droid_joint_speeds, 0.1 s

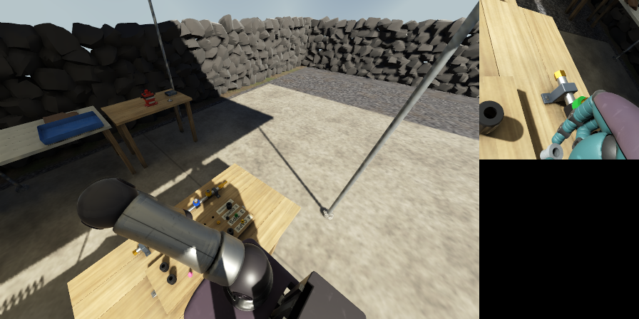R joints -29 58 -26 121 130 48 -151, 449 117 65, 0 0 -100, 72 70 0, 7, tips 15 30 124, 15 61 125, 6 44 68, -9 40 60, -21 40 55. Torso joints 846. Base. Camera 0 95 886, 51 -53 -68, -72 -69 0

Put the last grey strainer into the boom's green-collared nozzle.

[0.03, -0.10, 0.11, -0.57, -0.58, -0.44, 0.74, 1.00, 0.000, 0.000, 0.000, 0.000, 0.000, 0.000, 0.000, 0.000, 0.000, 0.000, 0.000, 0.000, 0.000, 0.000, 0.000, 0.000, 0.000, 0.000, 0.00]
